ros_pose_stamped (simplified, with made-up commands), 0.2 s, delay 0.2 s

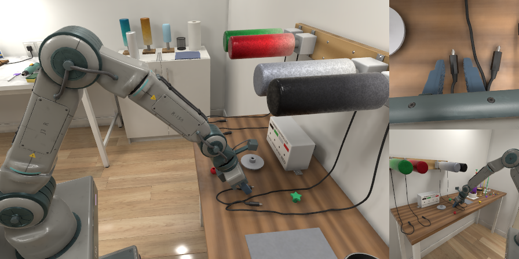R 636 -77 798, 49 -9 -86, -19 -98 -1, 27. Camera 334 -501 1344, 27 79 -55, 94 -34 -3
pose: {position: {x: 0.6365, y: -0.0770, z: 0.7976}, orientation: {x: 0.961, y: -0.092, z: 0.259, w: 0.022}}
gripper: {position: 0.0272}

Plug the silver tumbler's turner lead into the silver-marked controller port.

pose: {position: {x: 0.6387, y: -0.0781, z: 0.7954}, orientation: {x: 0.961, y: -0.092, z: 0.260, w: 0.022}}
gripper: {position: 0.0002}
